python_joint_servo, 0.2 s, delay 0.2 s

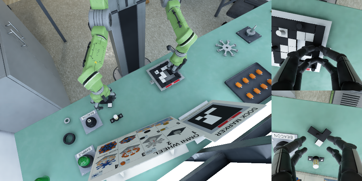R joints 32 -21 48 65 143 113 11, 385 -386 851, 0 0 -100, -17 99 0, 57, tips 18 -37 147, 18 36 147, -18 37 147, -18 -37 147. L joints -21 -11 19 87 42 -119 -19, 390 75 831, -3 -1 -100, -18 98 -1, 7, tips 18 11 146, 18 -11 146, -18 -5 143, -18 5 143. Torso joints 829. Base. Camera 741 -349 1589, -40 17 -90, 48 88 -5
right.servo_j([0.555, -0.359, 0.839, 1.136, 2.494, 1.975, 0.200])
right.gripper.move(0.057)
right.move_thumb(0.018, -0.037, 0.147)
right.move_index(0.018, 0.036, 0.147)
right.move_middle(-0.018, 0.037, 0.147)
right.move_ring(-0.018, -0.037, 0.147)
left.servo_j([-0.359, -0.183, 0.338, 1.510, 0.730, -2.084, -0.324])
left.gripper.move(0.007)
left.move_thumb(0.018, 0.011, 0.146)
left.move_index(0.018, -0.011, 0.146)
left.move_middle(-0.018, -0.005, 0.143)
left.move_ring(-0.018, 0.005, 0.143)
torso.move(0.829)
base.move(0.000, 0.000, 0.000)

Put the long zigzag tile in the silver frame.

right.servo_j([0.550, -0.344, 0.810, 1.126, 2.512, 1.940, 0.223])
right.gripper.move(0.040)
right.move_thumb(0.018, -0.026, 0.147)
right.move_index(0.018, 0.025, 0.147)
right.move_middle(-0.018, 0.026, 0.147)
right.move_ring(-0.018, -0.026, 0.147)
left.servo_j([-0.357, -0.181, 0.334, 1.507, 0.726, -2.076, -0.330])
left.gripper.move(0.000)
left.move_thumb(0.019, 0.011, 0.146)
left.move_index(0.018, -0.010, 0.146)
left.move_middle(-0.018, -0.004, 0.143)
left.move_ring(-0.018, 0.004, 0.143)
